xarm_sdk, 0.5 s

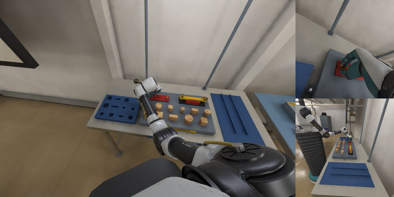R 584 -293 52, 1 1 -100, 69 -73 0, 10, tips 15 33 125, 24 57 126, 6 58 125, -10 43 56, -22 42 51. Base. Head -23 49. Camera 65 -33 672, 61 -25 -75, -39 -92 0
arm.set_servo_cartesian([583.5, -292.5, 52.3, 180.0, -1.2, 43.5])
arm.set_gripper_position(87)
arm.move_thumb(14.8, 32.8, 124.6)
arm.move_index(23.7, 57.2, 125.9)
arm.move_middle(5.7, 57.8, 125.1)
arm.move_ring(-10.0, 43.1, 55.7)
arm.move_little(-22.0, 41.9, 50.8)
base.move(0.0, 0.0, 0.0)
head.move(-22.8, 48.7)

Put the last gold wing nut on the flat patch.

arm.set_servo_cartesian([583.1, -292.9, 44.7, 180.0, -1.1, 43.4])
arm.set_gripper_position(0)
arm.move_thumb(17.3, 41.2, 122.5)
arm.move_index(22.2, 49.7, 123.3)
arm.move_middle(5.7, 55.1, 123.8)
arm.move_ring(-10.2, 43.4, 55.6)
arm.move_little(-21.6, 41.9, 50.7)
head.move(-22.7, 48.7)
